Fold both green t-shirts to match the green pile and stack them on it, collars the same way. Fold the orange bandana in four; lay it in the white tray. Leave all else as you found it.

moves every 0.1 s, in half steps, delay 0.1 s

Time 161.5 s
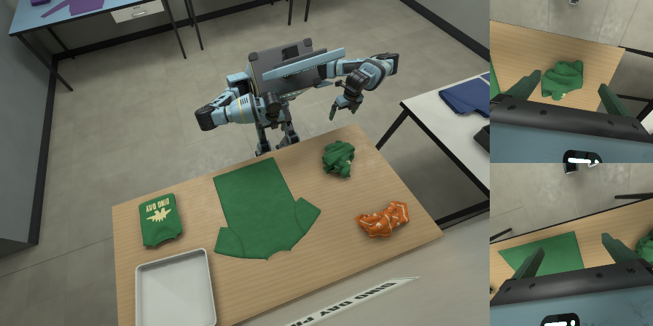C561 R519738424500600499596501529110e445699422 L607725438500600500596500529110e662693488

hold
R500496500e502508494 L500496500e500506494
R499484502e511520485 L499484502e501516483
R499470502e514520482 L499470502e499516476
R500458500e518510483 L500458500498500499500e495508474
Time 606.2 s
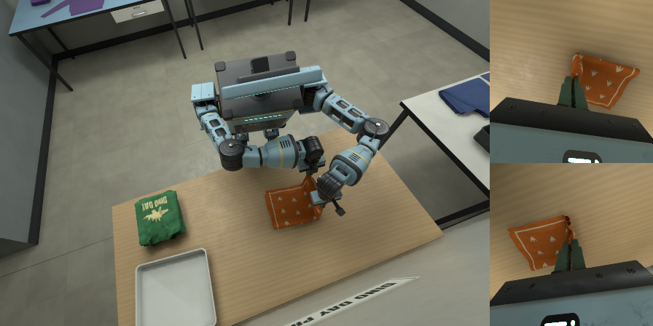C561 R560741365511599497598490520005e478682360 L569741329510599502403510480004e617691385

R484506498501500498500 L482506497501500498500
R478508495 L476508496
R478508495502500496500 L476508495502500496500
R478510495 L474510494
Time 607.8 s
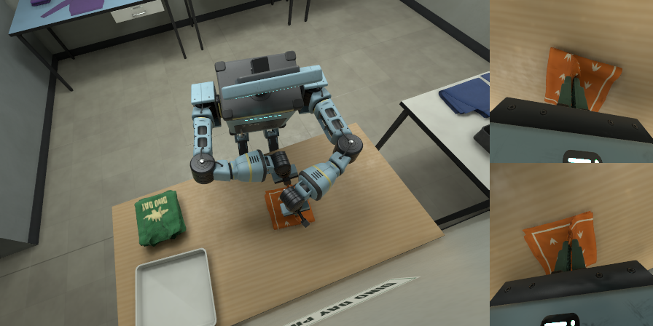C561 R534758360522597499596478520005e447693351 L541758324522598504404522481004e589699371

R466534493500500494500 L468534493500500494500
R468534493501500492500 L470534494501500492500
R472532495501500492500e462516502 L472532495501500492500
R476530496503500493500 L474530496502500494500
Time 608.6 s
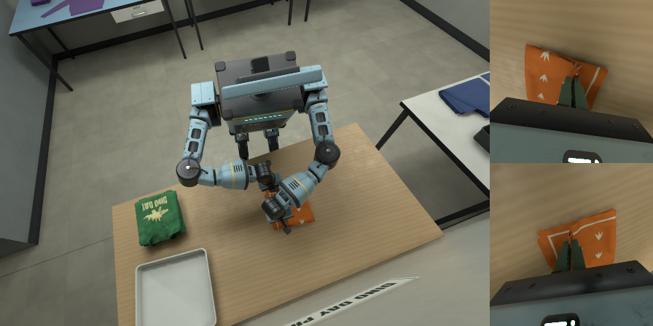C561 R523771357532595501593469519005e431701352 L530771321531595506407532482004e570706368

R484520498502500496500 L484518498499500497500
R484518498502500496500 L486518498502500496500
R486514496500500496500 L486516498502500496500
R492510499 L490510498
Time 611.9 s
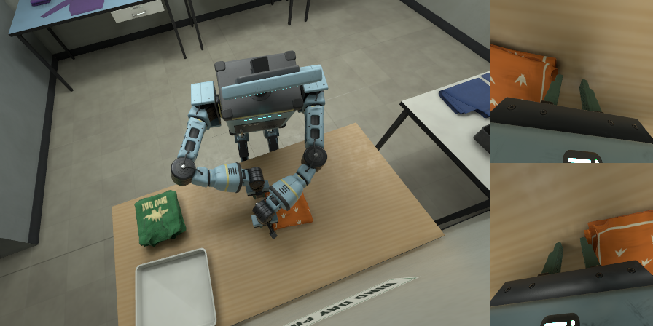C561 R501778353504600495598498519036e426698352 L507777317503600500402503480035e562712369

R500476500 L500478500
R500474500499500502500 L501472498499500502500
R499472502 L500470500501500503500
R502470501499500502500 L502470501
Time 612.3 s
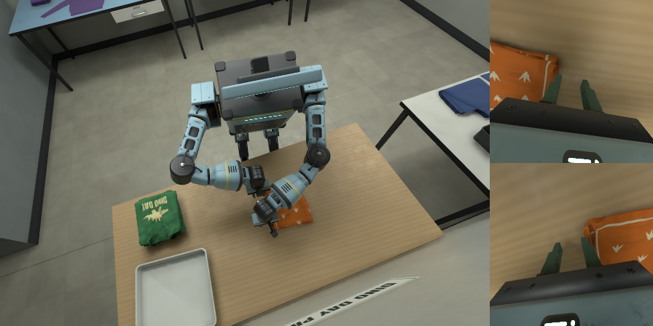C561 R501773353502600495598499519037e426695352 L507772317501600500402501481037e564709369

R500472500 L502472501
R500474500499500502503 L502474501499500502503
R500476500 L502476501
R502478501 L503478499
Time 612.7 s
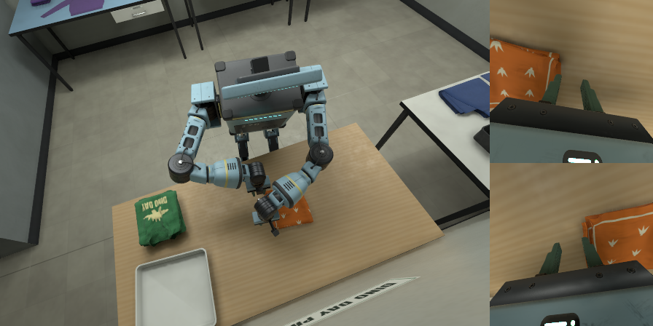C561 R501767353501600494598500519040e426691352 L508766317500600500402500480040e566706368

L500486500
R500496500 L500496500
hold
hold
hold
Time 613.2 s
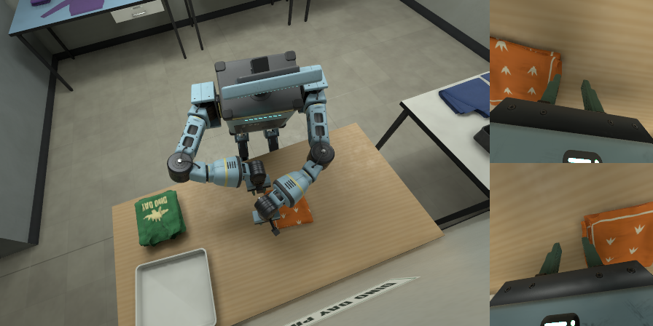C561 R501766353501600494598500519040e426691352 L508765317500600500402500480040e566706368

hold
R500500500503506499500 L521498507499506502500
R500500500503514499500 L542496513499514502500
R501498503501518498500 L552494515499518502500
R501498503501518498500 L551492519499518502500
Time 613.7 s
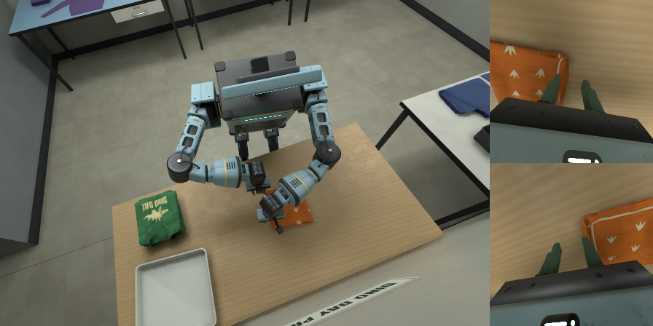C561 R501765353502600495600499509040e426691353 L517764320499600499400499491040e576705369

R499500502502520496500 L553492520499520502500
R499500502502520496500 L554494520501522503500
R500498504502522496500 L555496523501522503500
R500498504502524496500 L557494526499524502500
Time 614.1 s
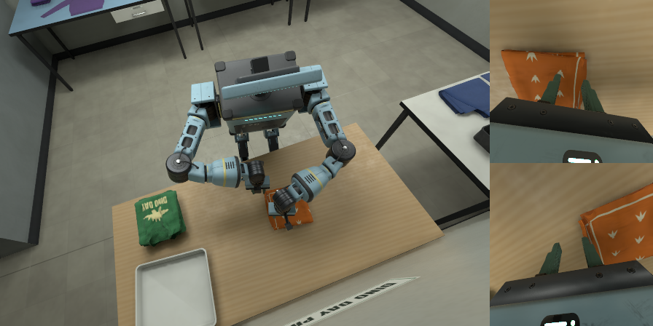C561 R501765354504600496600496493040e424692353 L528762325497600499400497507040e590705371

R501500503502526496500e497496501 L558494526498526504500
R499500502502528496504 L558494528498526504504
R499500502502530494500 L555498529501530503500
R501500503502530494500 L549498529501532503500
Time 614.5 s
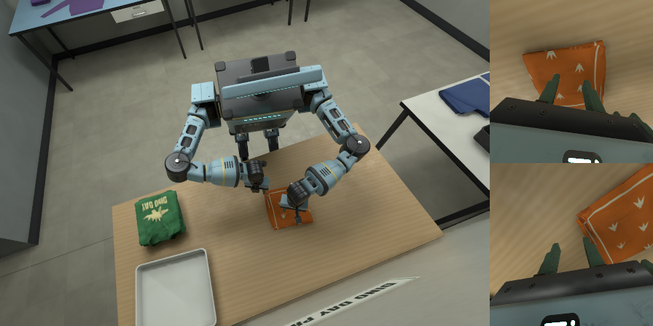C561 R501765355506600496596493474044e423692353 L539761330494600498404495526044e605705377

R501500503502532494500 L542498530497532503500
R503500503503534493500 L539500531494532504500e555496534
R506502507505534493500 L537502537492534503500e553494535
R508502506505534493500 L533502540492536503500
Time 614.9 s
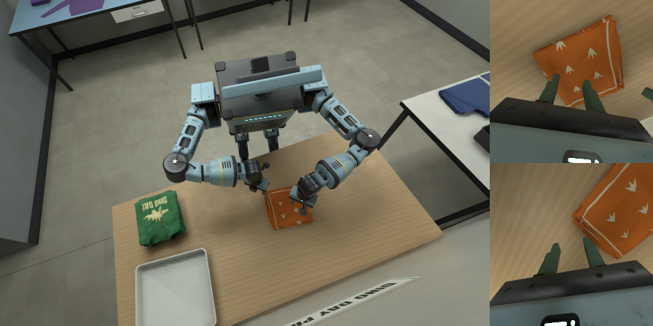C561 R501765355510599497586489451044e421693353 L548761337491600496413495549044e617704384

R511502505503534493500 L528502542492536503500
R513502505504536491500 L525504545492534503500
R515502506506534492500 L520504545492534503500
R515504506505534493500 L516506546492534503500
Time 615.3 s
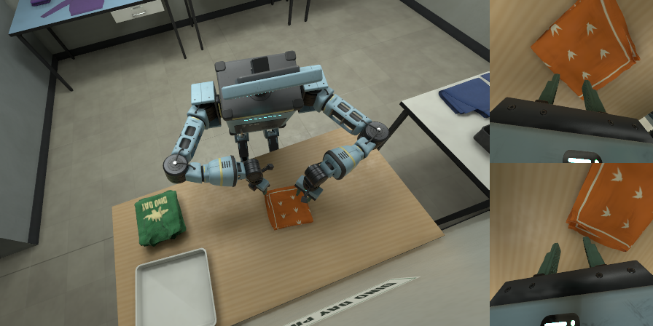C561 R505766357516599496567486427044e421696353 L554762348487599492432497573044e626705393

R515504506503532493500 L509506541494532504500
R515504506503530493500e507502499 L504506536495530502500
R514506504505530493500e507504499 L500506532493530501500
R514506502504528495500 L497508529493528501500
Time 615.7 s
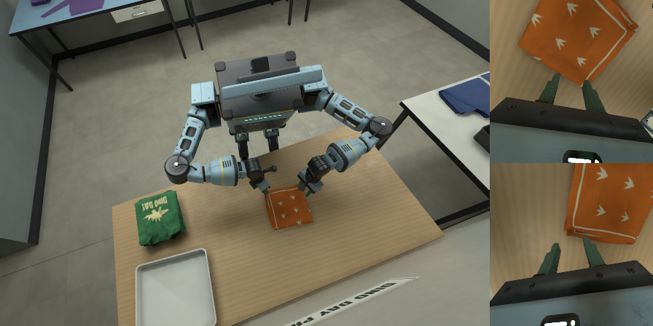C561 R508767358520598495547486413044e422697353 L555764356483598490451501587044e632706399

R514508502503526497500 L496512526494526500500
R514510502503524497500 L495516524494524500500
R514512502503522497500 L496520520494522498500
R516512504505520498500 L496520520494520498500
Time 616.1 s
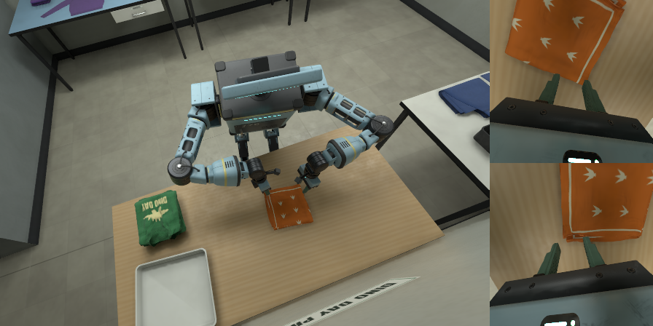C561 R511769358521598494531487406044e424700353 L554767361482598488467505594044e633707401

R516512504503518497500 L495520517494518500500
R514512502503518497500 L496520516496518500500
R514514502503518497500 L496520516496518498500
R514512502503516499500 L496518514494516498500
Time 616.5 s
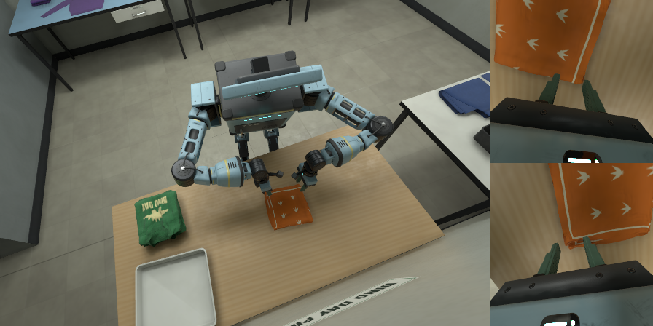C561 R514772359522597494519489402044e427703352 L553771364481597487479509597044e634710403

L496512509e500498500
R502502501500502500500
hold
hold
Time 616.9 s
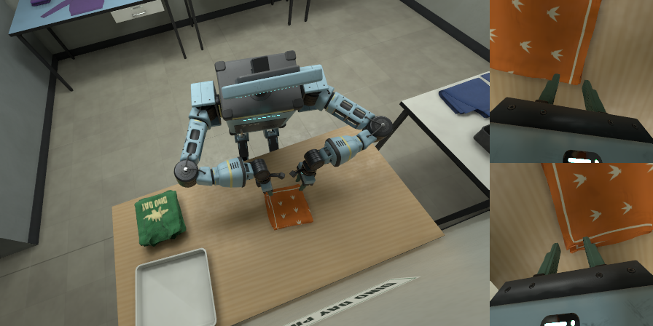C561 R515773359522597493515490402044e429704352 L553773365481597486483511598044e634709403

R501506498 L501504503
R499512497 L500510504
R497520497498500499500 L500520504
R498526495 L498526504498500499500
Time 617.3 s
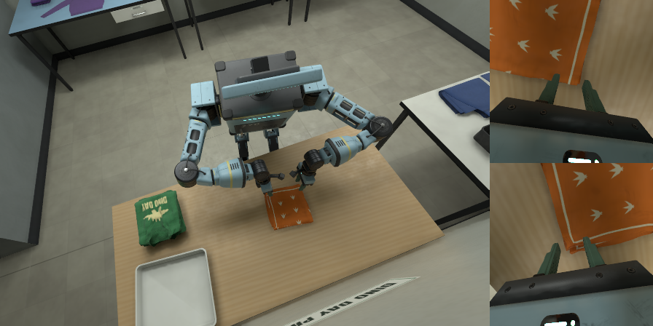C561 R515776358522597492515489402044e428705352 L553776366481597486483511598044e634711403

R499532497 L498528504
R500530500 L499528502
R500522500 L500524500
R500516500 L500516500
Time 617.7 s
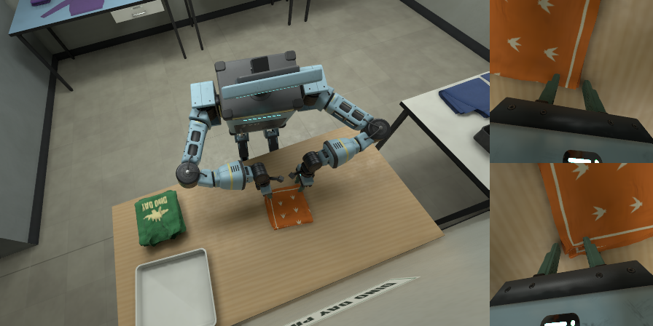C561 R515781358522597492515489402044e429709353 L552781366482597485483511598044e633714403

R500510500 L500508500
hold
hold
R502504496500500500493 L502504496500500500493
R502504494500500500486 L502504494500500500486
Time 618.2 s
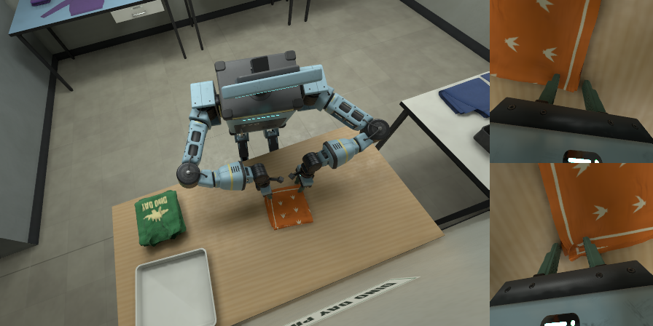C561 R515782358522597493515489402044e429710353 L552781366482597486483511598044e633714403

R502506490 L501504492
R500504494500500500490 L501504492500500500490
R501504492500500500490 L502504490500500500490
R500506494502500501494 L503504493500500500494
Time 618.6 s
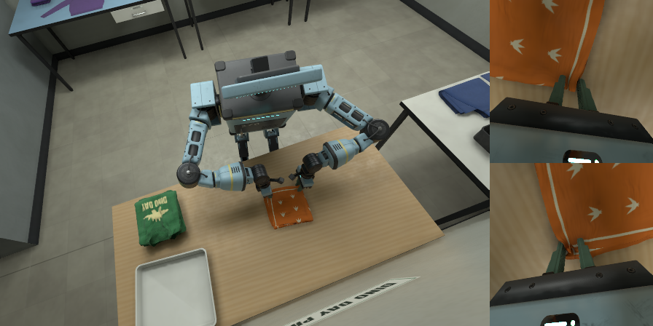C561 R515782357522597492515488402021e429710353 L553782365481597485483511598021e633714403

R500506494e501496498 L503504493
R500508494500500500495e503496499 L502506494502500501496
R500508494 L502506494
R499508493502502501493 L502506494500500500494
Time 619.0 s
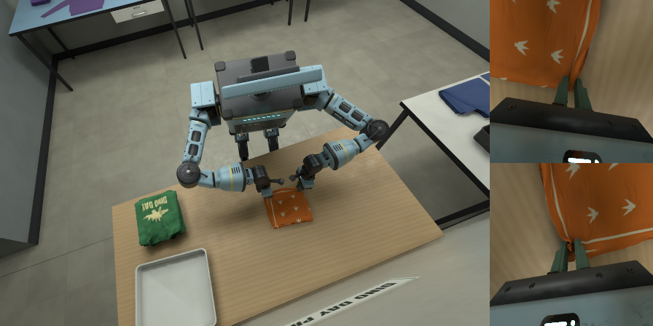C561 R515782355523597492515488402013e429709353 L553782363481597485483511598012e633714403

R500508489502502501493 L504506491500500500494
R499510487 L505508489
hold
R498512495
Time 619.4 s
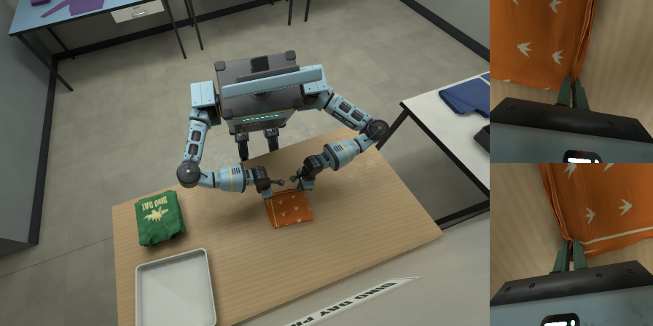C561 R516782354523597492515489402009e429709353 L553782362481597485483512598006e633714403

hold
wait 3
R497504497499500502500 L502502496
R498496495 L502494494499498497500
R498486495497500501500 L502484494
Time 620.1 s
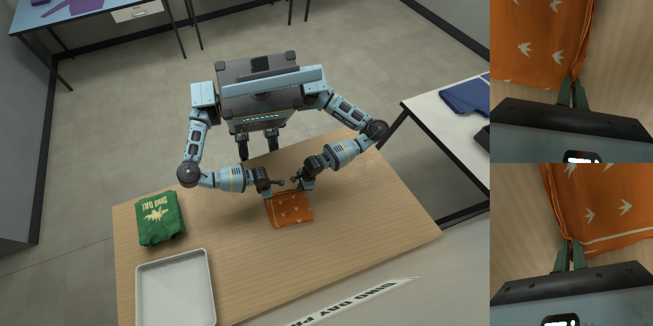C561 R516781354523597492515488402007e429708353 L553781362481597485483512598006e633714402

R498476495 L502474494496500498490
R501466492494502500500 L504468491494500500500
R503460488492502499500 L504464486492500499500
R501460481492500499500 L504462480492500499500e502478496
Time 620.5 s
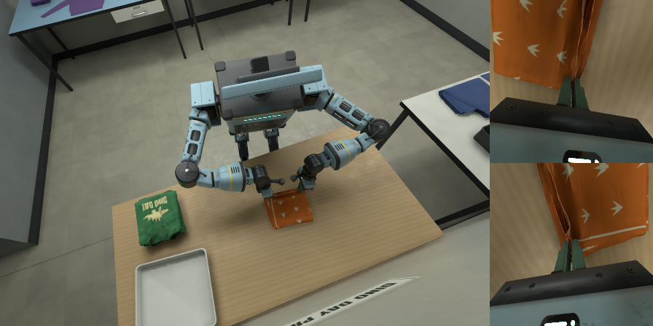C561 R516774352523596487514484402005e429704352 L554774360482596481483516597004e633711403

R502462475492500499500 L504462474492498499500e500476494
R504468474492502499500 L504470474492498499500
R504476474492502499500 L504476476492500499500
R504482480494500500500 L503480477494500498500
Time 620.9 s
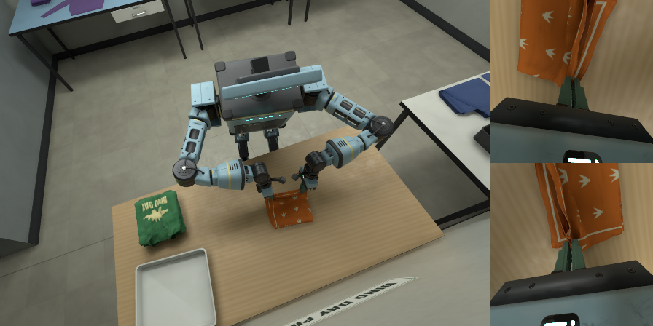C561 R517767346524595481513478403005e428701352 L555767354483595475482522596004e634707402

R502488484 L502486484496500498500
L501494492
R499498497
R500500500498500499500
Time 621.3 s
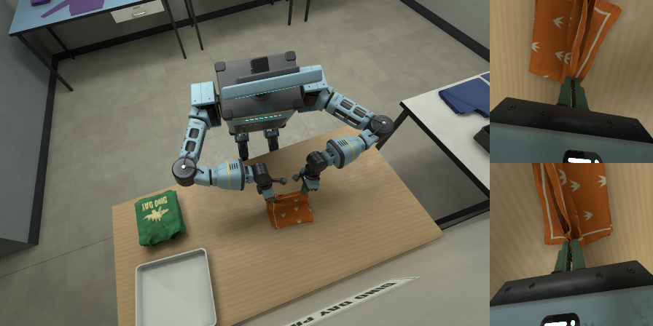C561 R517766344524595480513477404005e428700352 L555766352484595473482524595004e633706401

hold
hold
hold
R499502502 L500506504
R498502504 L500512506
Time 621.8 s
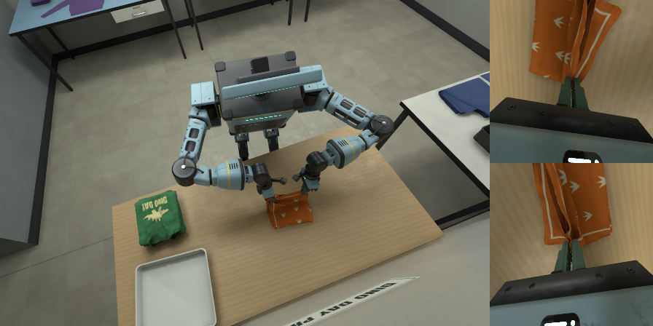C561 R517766344524595480513476404005e428700352 L555766352484595473482524595004e633707401

R500504506499500502500 L498516510501500503500
R500508506 L498522516503500503500
R501512509501500503500e507498499 L499530519503502503500
R502514512 L498534521503502503500
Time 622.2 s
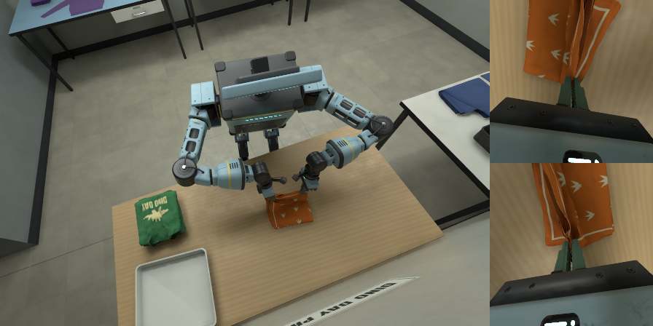C561 R517767345524595479513476404005e429700352 L554770355482595474482522596004e634709403

R502516512501500503500 L497536523505500504500
R502520512502500505500 L497534523507500505500
R502520510502500505500 L499530519506502507500
R501518509502500505500 L499526517507502505500
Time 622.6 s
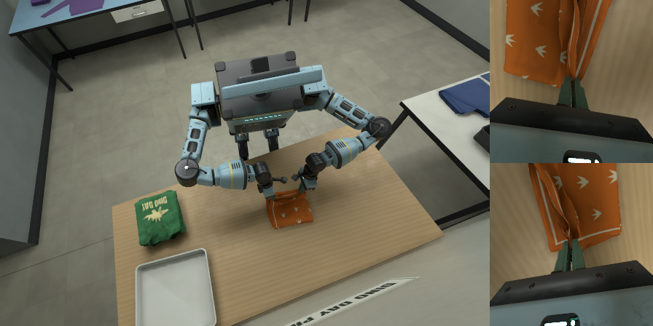C561 R517771348521596481514478404005e432702351 L554777359478595478482518597004e635713406

R501514507 L499520513507502505500
R500510504501500503500 L499514508
L500508504502500501500
hold
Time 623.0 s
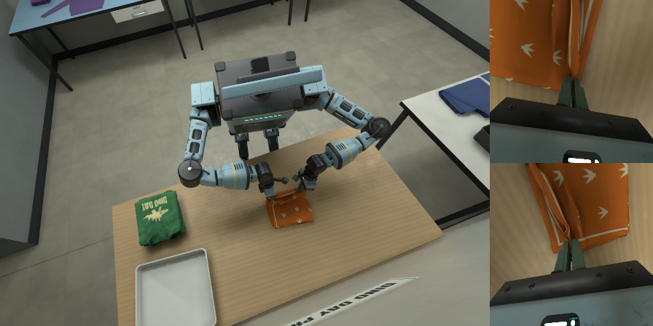C561 R518774349518597482515479403005e433703351 L554781361475595481482514597004e635715407

R500500500
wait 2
R499506502502500501500
R498512504505502504500 L500502500501500503500
R498518506506500507500 L500502500500500504500
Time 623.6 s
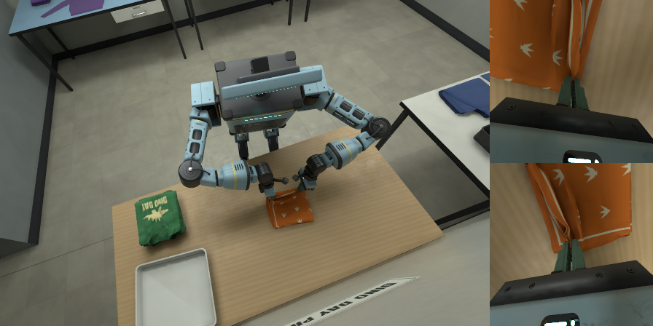C561 R517775350517597484514482403005e434703351 L554781362474595481482514597004e636715407

R495520507507500509500 L501502503500500506500
R493520512509500510500 L501502503500502506500
R493516517511500511524 L500502500499502508500
R492510520508500508500
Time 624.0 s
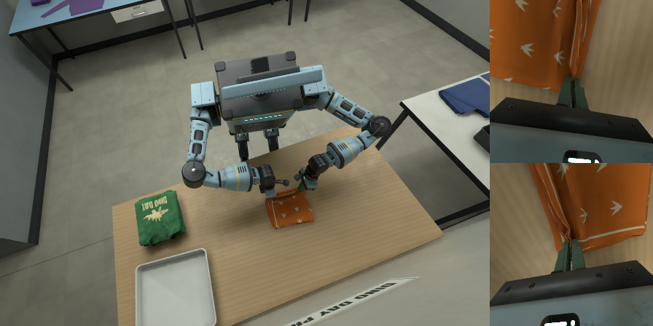C561 R516779352510599490516488402008e437705351 L554781362469593481482514597004e637715409

R492504525503500503540
R494500526
R495500522
R498506514
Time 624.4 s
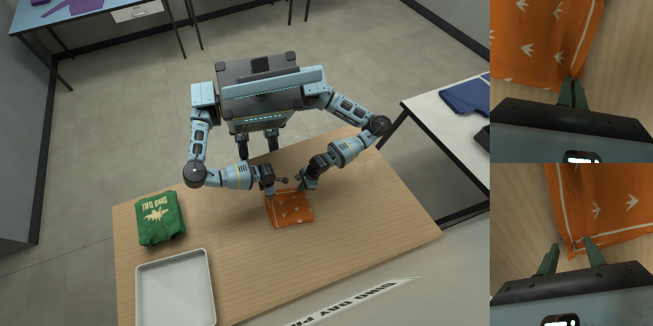C561 R515779357509599491516490402048e436705351 L554781362469593481482514597004e637715410

R500514506
R502516501498500499500
R501514498
R500508500
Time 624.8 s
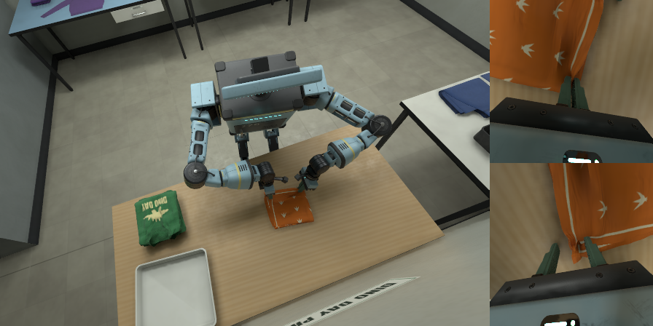C561 R515782358509599490516489402048e437707351 L554781362469593481482514597004e637715410

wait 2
R500504496497500501492
R501504492496500500485
R501504487494500500500e504494500
R503504488494500498492
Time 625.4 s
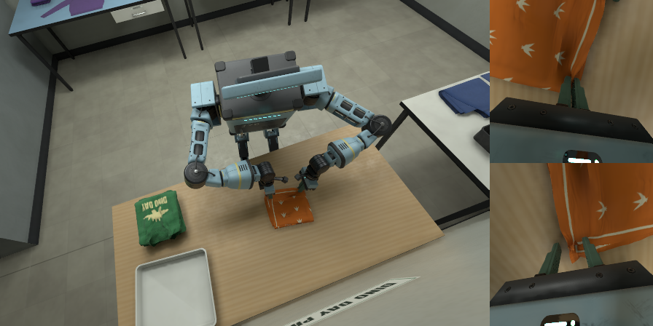C561 R515782358509599489516487402034e437707351 L554781362469593481482514597004e637715410

R502504490494500500500
R501504492494500500491
R503504488492502499490
R501504492494502500496
